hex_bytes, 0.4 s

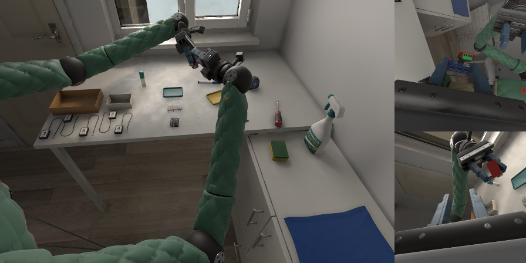R 3 389 724, -59 6 81, 43 87 24, 36. L -15 475 829, 31 45 -84, -39 -74 -55, 44. Camera 746, 0 74 68, 100 -1 0

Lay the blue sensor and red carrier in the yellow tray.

8018017EE7FF802800AC28704808BDB316AB8A8B08
